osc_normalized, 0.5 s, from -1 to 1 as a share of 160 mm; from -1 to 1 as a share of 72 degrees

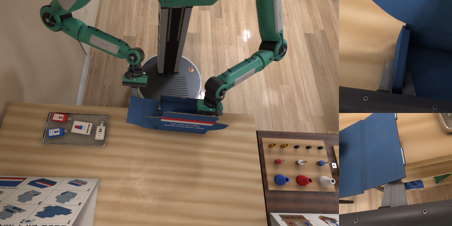R 421 -272 882, 69 -13 -71, -20 -98 -1, 0. L 577 53 882, 48 -11 -87, -20 -98 2, 9. Base. Camera 821 -217 1791, -32 11 -94, 13 99 7

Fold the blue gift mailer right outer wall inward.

[0.065, 0.339, 0.481, 0.000, 0.000, 0.000, 1.00, 0.000, 0.000, 0.000, 0.000, 0.000, 0.000, 1.00, 0.000, 0.000, 0.000]
